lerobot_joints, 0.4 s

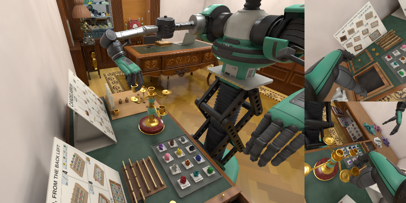R joints 91 8 -95 31 130 -95 -101, 555 -58 264, -1 0 -100, -57 82 0, 22, tips 14 29 124, 23 66 126, 6 65 126, -10 43 56, -22 42 51. L joints 121 107 -110 123 76 -66 18, 395 430 315, 0 1 -100, -100 0 0, 96, tips 15 12 123, 21 -106 124, 4 -106 125, -13 -107 122, -28 -104 102. Torso joints 342. Base. Camera 734 544 579, -34 -77 -53, -91 41 0
{"right_j1.pos": 91.2, "right_j2.pos": 8.4, "right_j3.pos": -94.9, "right_j4.pos": 31.4, "right_j5.pos": 129.9, "right_j6.pos": -94.6, "right_j7.pos": -101.4, "right_grip.pos": 22, "right_thumb_x.pos": 14.4, "right_thumb_y.pos": 28.9, "right_thumb_z.pos": 124.1, "right_index_x.pos": 23.3, "right_index_y.pos": 65.6, "right_index_z.pos": 125.5, "right_middle_x.pos": 5.8, "right_middle_y.pos": 65.4, "right_middle_z.pos": 125.5, "right_ring_x.pos": -10.1, "right_ring_y.pos": 43.1, "right_ring_z.pos": 56.1, "right_little_x.pos": -22.3, "right_little_y.pos": 41.7, "right_little_z.pos": 50.9, "left_j1.pos": 121.1, "left_j2.pos": 107.2, "left_j3.pos": -109.7, "left_j4.pos": 122.9, "left_j5.pos": 76.1, "left_j6.pos": -66.0, "left_j7.pos": 17.9, "left_grip.pos": 100, "left_thumb_x.pos": 15.1, "left_thumb_y.pos": 12.0, "left_thumb_z.pos": 123.1, "left_index_x.pos": 21.1, "left_index_y.pos": -105.7, "left_index_z.pos": 124.2, "left_middle_x.pos": 4.0, "left_middle_y.pos": -106.2, "left_middle_z.pos": 125.3, "left_ring_x.pos": -12.5, "left_ring_y.pos": -106.9, "left_ring_z.pos": 121.5, "left_little_x.pos": -28.1, "left_little_y.pos": -104.4, "left_little_z.pos": 102.2, "t1.pos": 342.4, "forward.pos": 0.0, "left.pos": 0.0, "turn_left.pos": 0.0}

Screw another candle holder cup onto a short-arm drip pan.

{"right_j1.pos": 87.8, "right_j2.pos": 6.7, "right_j3.pos": -94.5, "right_j4.pos": 27.7, "right_j5.pos": 128.2, "right_j6.pos": -93.5, "right_j7.pos": -104.5, "right_grip.pos": 7, "right_thumb_x.pos": 15.4, "right_thumb_y.pos": 38.4, "right_thumb_z.pos": 121.6, "right_index_x.pos": 22.3, "right_index_y.pos": 60.1, "right_index_z.pos": 123.5, "right_middle_x.pos": 5.8, "right_middle_y.pos": 60.4, "right_middle_z.pos": 123.5, "right_ring_x.pos": -10.2, "right_ring_y.pos": 43.3, "right_ring_z.pos": 55.9, "right_little_x.pos": -22.1, "right_little_y.pos": 41.7, "right_little_z.pos": 50.4, "left_j1.pos": 121.1, "left_j2.pos": 107.3, "left_j3.pos": -109.7, "left_j4.pos": 122.9, "left_j5.pos": 76.1, "left_j6.pos": -66.0, "left_j7.pos": 17.9, "left_grip.pos": 100, "left_thumb_x.pos": 15.0, "left_thumb_y.pos": 12.0, "left_thumb_z.pos": 123.1, "left_index_x.pos": 21.1, "left_index_y.pos": -105.7, "left_index_z.pos": 124.2, "left_middle_x.pos": 4.0, "left_middle_y.pos": -106.2, "left_middle_z.pos": 125.3, "left_ring_x.pos": -12.5, "left_ring_y.pos": -106.9, "left_ring_z.pos": 121.5, "left_little_x.pos": -28.1, "left_little_y.pos": -104.4, "left_little_z.pos": 102.2, "t1.pos": 342.4, "forward.pos": 0.0, "left.pos": 0.1, "turn_left.pos": 0.0}
